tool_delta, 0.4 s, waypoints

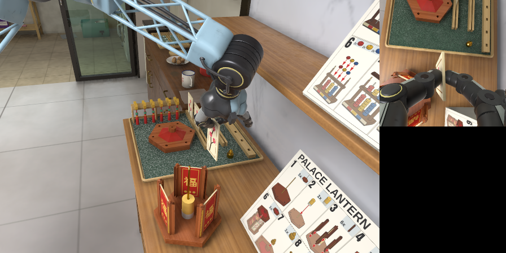R 87 441 670, -6 86 51, 94 -12 31, 0, tips 0 -11 175, 30 105 172, 0 9 177, -30 98 176. Base. Camera 1533, 2 57 82, 100 -3 0

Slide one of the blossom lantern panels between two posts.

R445476459506497496500t500525486i500503498m500461475r500500500 B500500500
